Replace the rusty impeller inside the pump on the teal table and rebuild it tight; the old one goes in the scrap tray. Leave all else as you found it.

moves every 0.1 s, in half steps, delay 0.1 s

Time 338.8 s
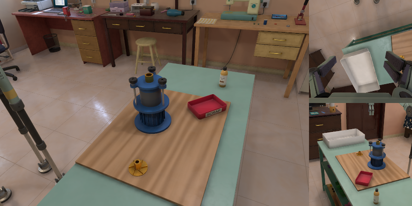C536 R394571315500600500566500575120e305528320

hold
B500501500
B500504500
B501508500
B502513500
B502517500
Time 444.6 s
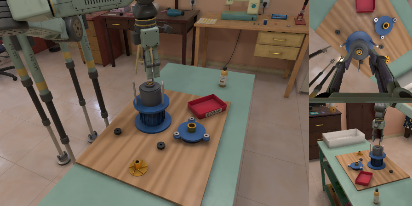C536 R491586413501600500537499407048e405529386

hold
R500504500
hold
hold
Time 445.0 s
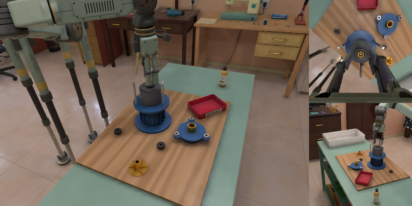C536 R491590414500600500536500407048e405530386

R500512500
R500522500
R500524500
R500518500500500500460
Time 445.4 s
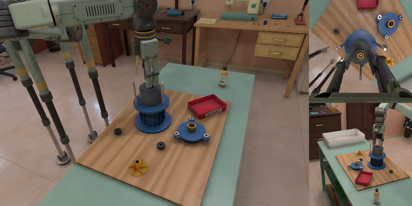C536 R491593414500600500536500407048e405532385

R500510500500500500460
R500504500500500500460
R500500500500500500460
R500500500500500500464
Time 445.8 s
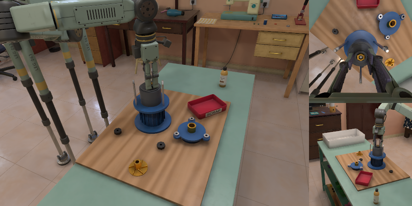C536 R491595414500600500536500407034e405532385

hold
hold
hold
R500498498
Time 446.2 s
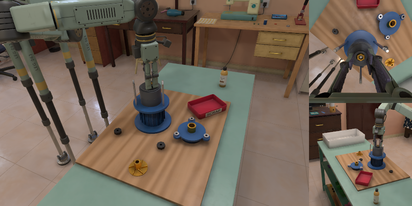C536 R491595414500600500536500407034e405532385

R500486498
R500472500
R500460500
R500454500
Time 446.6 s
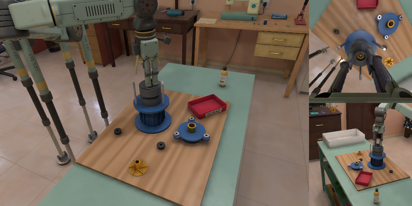C536 R491591413500600500536500407034e405531386

R500448500
R500442502500502500500
R507430507500506500500
R517422519500510500500e529482509
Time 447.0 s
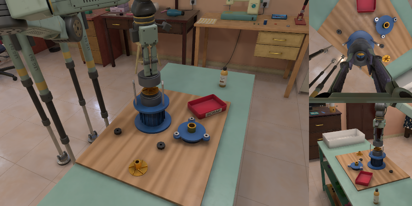C536 R491579414500600500535500406034e405526387

R538442543500514500500e560498504
R556468564500516500500e581492511
R567496574500518502500e590486519
R568514578500520500500e595512514
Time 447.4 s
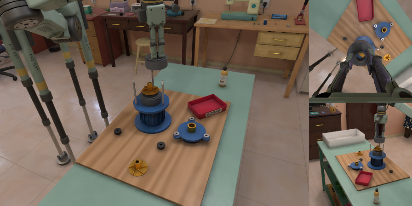C536 R502569425500600500524500403034e420522390

R562542569500522498500e585526510
R551566557500522498500e567528509
R540590543500524498500
R531608533500524498500
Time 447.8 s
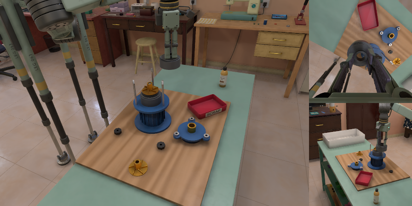C536 R513582438500600500508500400034e435528393

R521622522500524498500
R512626514500522498500
R505626507500522498500
R502622502500518500500
